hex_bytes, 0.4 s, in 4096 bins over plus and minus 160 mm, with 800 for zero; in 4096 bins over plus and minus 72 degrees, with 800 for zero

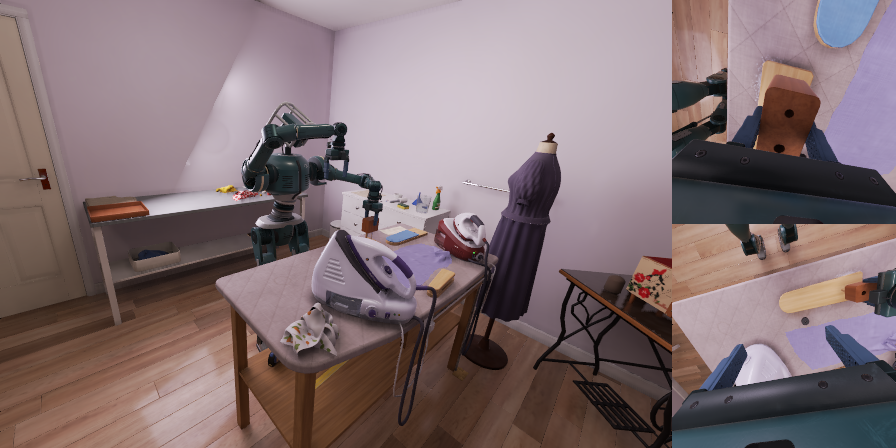R 17 231 1346, 0 100 0, 74 0 67, 110. L 240 514 1521, 1 100 0, 68 -1 -73, 54. Base. Camera 1536, 3 34 94, 100 -8 0

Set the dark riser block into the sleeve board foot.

8008008008008008000007EA806A408008008009A3800800800
